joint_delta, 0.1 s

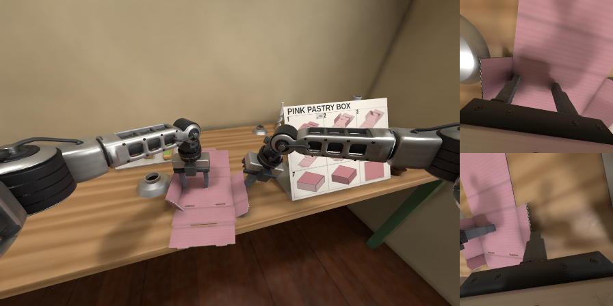R joints 89 50 -99 103 -94 56 -120, 492 -151 35, 26 32 -91, -4 -94 -34, 0. L joints 87 7 -96 58 -90 83 -135, 539 27 15, 1 0 -100, -12 -99 0, 65. Torso joints 343. Base. Camera 124 -17 415, 82 -16 -56, -19 -98 0

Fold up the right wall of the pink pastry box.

R495494504496505487493500 L487494494488496489494501 T499 B500500500
